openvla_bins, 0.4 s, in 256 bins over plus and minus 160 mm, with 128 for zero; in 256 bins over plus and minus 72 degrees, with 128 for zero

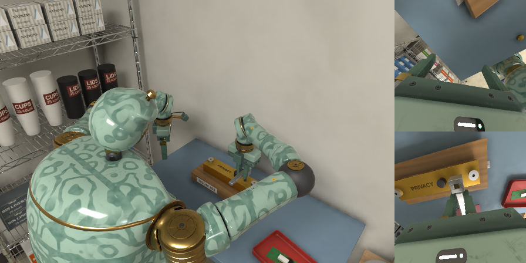R 169 158 1081, 1 84 54, 74 35 -57, 17. L -129 66 1192, 1 83 55, 0 55 -83, 110. Base. Camera 1714, -1 -84 -55

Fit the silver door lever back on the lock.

128 141 137 128 128 128 0 128 128 128 128 128 128 255 128 128 128
